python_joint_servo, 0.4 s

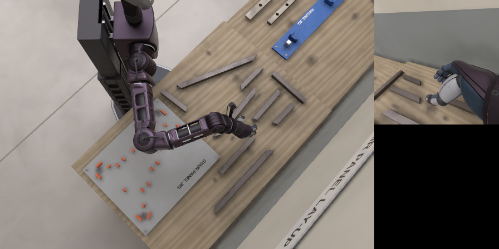R joints 108 90 -96 108 -102 55 -102, 494 -387 1067, 39 53 -76, 75 -66 -8, 41, tips 12 13 104, 18 66 105, 3 66 105, -10 67 102, -23 68 92. Torso joints 630. Base. Camera 238 -717 2347, 1 25 -97, 100 -2 0
arm.servo_j([1.887, 1.579, -1.670, 1.887, -1.773, 0.953, -1.774])
arm.gripper.move(0.041)
arm.move_thumb(0.012, 0.013, 0.104)
arm.move_index(0.018, 0.066, 0.105)
arm.move_middle(0.003, 0.066, 0.105)
arm.move_ring(-0.010, 0.067, 0.102)
arm.move_little(-0.023, 0.068, 0.092)
torso.move(0.630)
base.move(0.000, 0.000, 0.000)

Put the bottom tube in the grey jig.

arm.servo_j([1.781, 1.568, -1.703, 1.578, -1.673, 0.814, -2.119])
arm.move_thumb(0.013, 0.012, 0.104)
arm.move_middle(0.003, 0.067, 0.105)
arm.move_ring(-0.010, 0.066, 0.102)
arm.move_little(-0.023, 0.069, 0.092)
